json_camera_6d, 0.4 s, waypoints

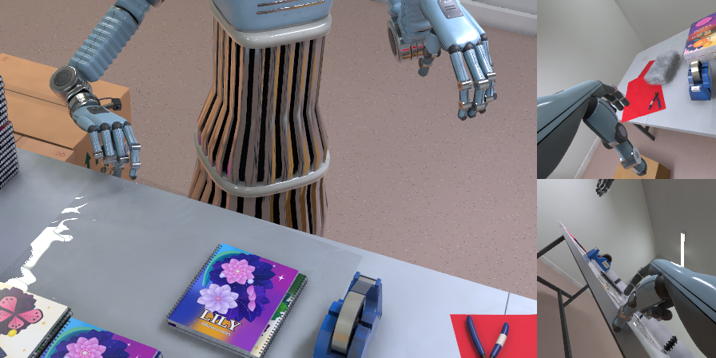R -280 -14 1661, 13 99 6, 57 -2 -82, 30, tips 17 51 128, 16 126 127, 7 69 81, -10 63 72, -21 61 63. L 298 -152 1446, -6 76 64, -42 -60 68, 108, tips 16 -23 126, 25 -155 127, 7 -155 127, -11 -156 122, -28 -156 103. Camera 1089, 6 -76 -64
{"right": {"position": [-0.280, -0.014, 1.661], "rotation": [0.813, -0.145, 0.564, 0.567, -0.022, -0.823], "gripper": 0.030, "thumb": [0.017, 0.051, 0.128], "index": [0.016, 0.126, 0.127], "middle": [0.007, 0.069, 0.081], "ring": [-0.010, 0.063, 0.072], "little": [-0.021, 0.061, 0.063]}, "left": {"position": [0.298, -0.152, 1.446], "rotation": [-0.907, 0.230, -0.352, -0.417, -0.603, 0.680], "gripper": 0.108, "thumb": [0.016, -0.023, 0.126], "index": [0.025, -0.155, 0.127], "middle": [0.007, -0.155, 0.127], "ring": [-0.011, -0.156, 0.122], "little": [-0.028, -0.156, 0.103]}}

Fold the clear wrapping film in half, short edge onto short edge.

{"right": {"position": [-0.275, -0.027, 1.637], "rotation": [0.791, -0.143, 0.595, 0.610, 0.104, -0.786], "gripper": 0.029, "thumb": [0.016, 0.052, 0.128], "index": [0.016, 0.127, 0.127], "middle": [0.007, 0.068, 0.082], "ring": [-0.010, 0.062, 0.072], "little": [-0.020, 0.061, 0.062]}, "left": {"position": [0.299, -0.153, 1.446], "rotation": [-0.907, 0.229, -0.352, -0.416, -0.603, 0.680], "gripper": 0.108, "thumb": [0.016, -0.023, 0.126], "index": [0.025, -0.155, 0.127], "middle": [0.007, -0.155, 0.127], "ring": [-0.011, -0.156, 0.122], "little": [-0.028, -0.156, 0.103]}}
